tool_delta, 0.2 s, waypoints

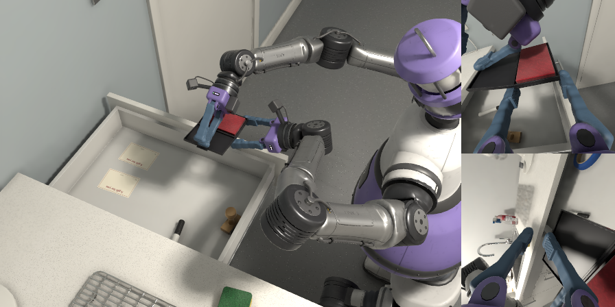R -90 936 786, -41 42 -81, 19 91 37, 20. L 6 991 852, -84 35 41, 44 -1 90, 70. Camera 1212, -2 79 62, 100 2 0

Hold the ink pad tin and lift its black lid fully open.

R500505503500500500501 L501500500500500501490
